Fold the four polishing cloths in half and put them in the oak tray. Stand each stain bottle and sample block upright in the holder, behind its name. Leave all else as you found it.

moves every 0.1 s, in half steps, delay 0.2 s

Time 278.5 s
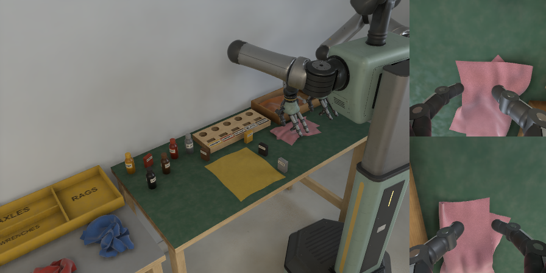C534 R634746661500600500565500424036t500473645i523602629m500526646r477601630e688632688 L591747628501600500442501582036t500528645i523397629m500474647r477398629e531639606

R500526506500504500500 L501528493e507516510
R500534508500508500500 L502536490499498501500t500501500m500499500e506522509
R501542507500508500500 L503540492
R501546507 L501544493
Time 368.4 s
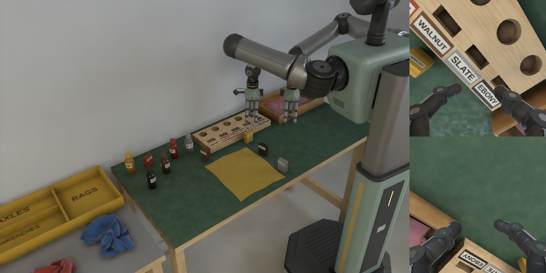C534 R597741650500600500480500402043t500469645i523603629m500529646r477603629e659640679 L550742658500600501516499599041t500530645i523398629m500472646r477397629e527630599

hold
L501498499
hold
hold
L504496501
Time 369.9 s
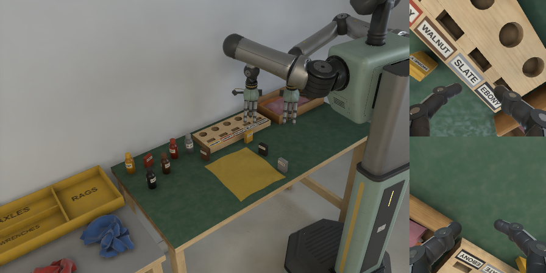C534 R596741649500600500480500402043t500469645i523603629m500529646r477603629e656641678 L548742656500600500515500599041t500530645i523398629m500472646r477397629e526630596

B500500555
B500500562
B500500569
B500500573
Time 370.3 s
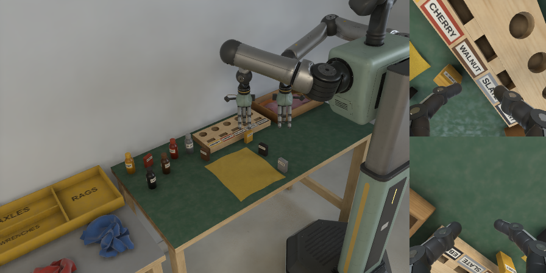C534 R585741640500600500493500400043t500469645i523603629m500529646r477603629e641641677 L537742641500600500502500600041t500530645i523398629m500472646r477397629e523630578

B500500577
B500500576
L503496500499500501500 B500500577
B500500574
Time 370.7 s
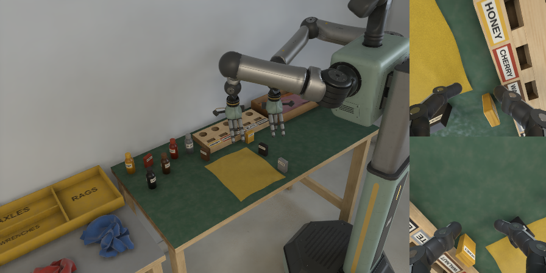C534 R570741622500600500515500401043t500469645i523603629m500529646r477603629e616641671 L522742613500600501481499598041t500530645i523398629m500472646r477397629e522630549

L504498501 B500500568
B500500561
B500500552
B500500543
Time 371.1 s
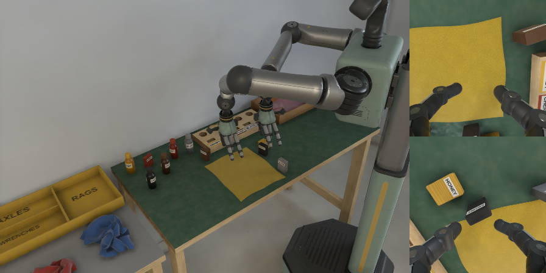C534 R558741601500600500536500407043t500469645i523603629m500529646r477603629e592641658 L514742581500600500459500591041t500530645i523398629m500472646r477397629e528630519

B500500533
B500500521
B500500509
hold
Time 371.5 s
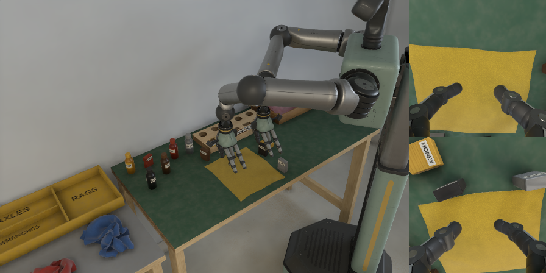C534 R554741587500600500549500413043t500469645i523603629m500529646r477603629e580641649 L513742561500600500447500585041t500530645i523398629m500472646r477397629e535630502

hold
R503506500 L503504500
R504514499 L503514497
R504524499 L503524494e496526501
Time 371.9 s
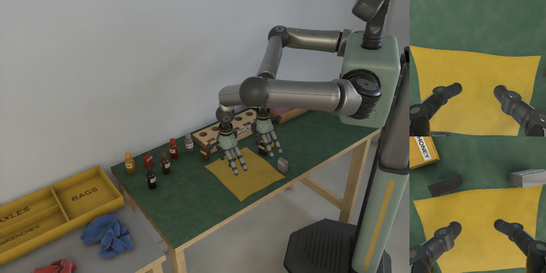C534 R553741585500600500550500413043t500469645i523603629m500529646r477603629e579641648 L513742559500600500446500584041t500530645i523398629m500472646r477397629e536630500

R503530500 L504532496499498499500e494538500
R503540500 L504542496e493544507
R503548500 L504548499
R503550500 L503550500
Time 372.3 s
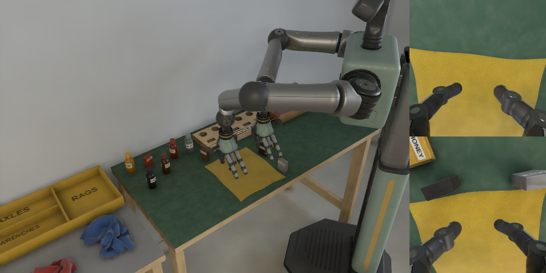C534 R554746585500600500550500413043t500469645i523603629m500529646r477603629e578644647 L513747558501600500445501584041t500530645i523398629m500472646r477397629e535635500

R503550500 L503548500
R501540501 L503538500
R503530503 L503530500
R503520500 L503520500
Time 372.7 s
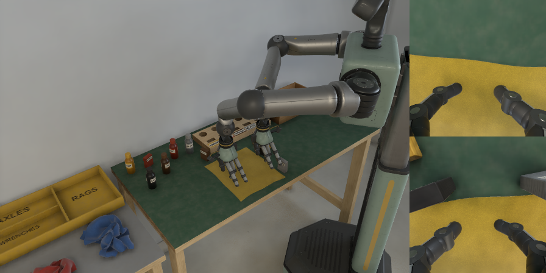C534 R554757585501600500550500413043t500469645i523603629m500529646r477603629e578651645 L513758558501600499445501584041t500530645i523398629m500472646r477397629e534642502

R504512501 L501512501
hold
hold
hold
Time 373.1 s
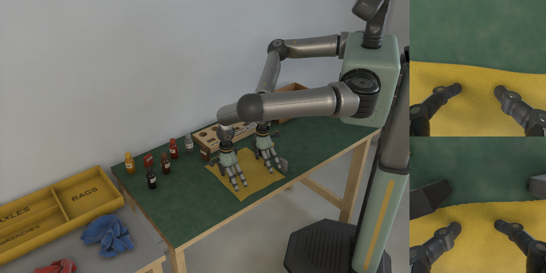C534 R554763585500600500550500413043t500469645i523603629m500529646r477603629e578655644 L513764558501600499445501583041t500530645i523398629m500472646r477397629e534646503

R503500500 L503498500
R501502501 L503500500
R501502501 L503502500
R503502500 L501504501
R503504500 L501504501
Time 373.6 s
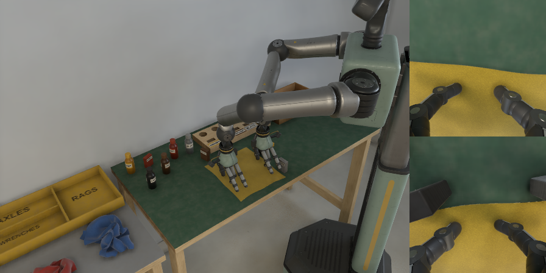C534 R554763585500600500550500413042t500469645i523603629m500529646r477603629e578655644 L513764558501600500445501584041t500530645i523398629m500472646r477397629e534646503

hold
hold
R501502501
Lt500501501
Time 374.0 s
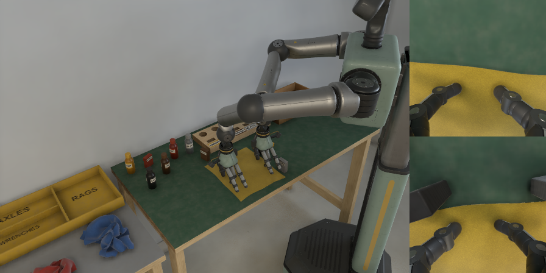C534 R554763585500600500550500413042t500469645i523603629m500529646r477603629e578655643 L513765558501600499445501584041t500530645i523398629m500471646r477397629e534646503

Lm500500501
hold
L503504500
Rt500500501m500500501
Lt500502500
R503502500501500501500
L503502500
R501504501t500499500 Lm500499501
hold
R501502501
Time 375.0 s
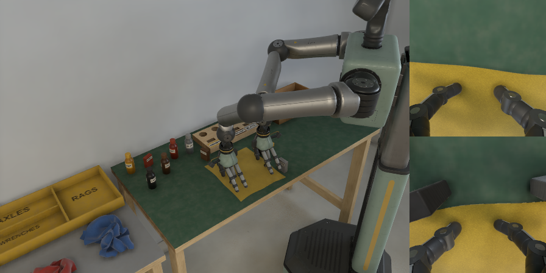C534 R554763585499600501550501413042t500469645i523603629m500529647r477603629e578655643 L513764558501600499445501584041t500530645i523398629m500472646r477397629e534646503

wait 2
Rt500504500m500496500 Lt500497500m500503500
R501504501t500505500m500495500 Lt500495500m500505500
hold
Rt500506500m500498500 L501504501t500495500m500505500
Rt500506500m500499500 L501504501500500500500t500495500m500505500
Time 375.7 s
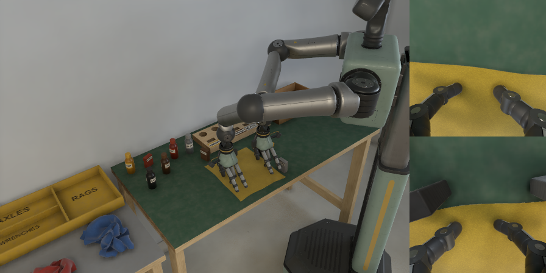C534 R554763585500600501550501413041t500470645i523603629m500528647r477603629e578655643 L513764558501600499445501584039t500529645i523398629m500472647r477397629e534646503

Rt500506500 Lt500495500m500501500
R501502501t500503499i500500501m500495499 L501502501t500495500
Rt500506498i500497503m500489498r500498501 Lt500494500
R503504500t500509497i500494505m500484496r500495505 L503504500t500494500m500501500
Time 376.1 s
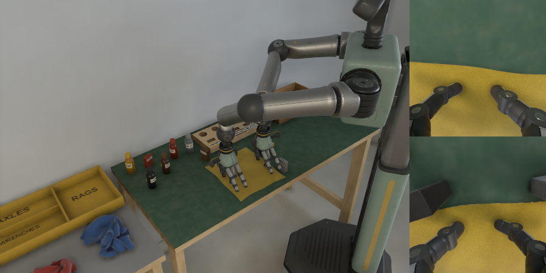C534 R554763585499600501550501413039t500473646i523603629m500529647r477603629e578655643 L513764558501600499445501584036t500526645i523398629m500472647r477397629e534646504

Rt500510497i500492507m500486496r500494505 Lt500494500
Rt500510497i500493506r500494505 Lt500494499
Rt500508498i500495504m500494499r500494505 L504502499t500493499m500501499
R503502500t500506499i500496503r500493505 Lt500493499
